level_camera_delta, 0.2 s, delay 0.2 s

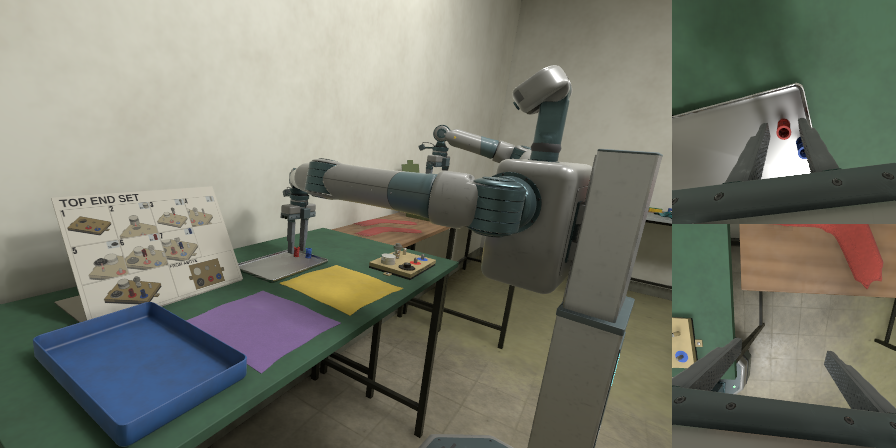R 454 216 1682, 0 100 0, 67 0 75, 128. L -112 415 1342, 0 100 0, 67 0 74, 45. Base. Camera 448, 2 23 97, 100 -8 0

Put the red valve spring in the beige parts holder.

R500500500500500500500 L500502500500500500465 B500500500
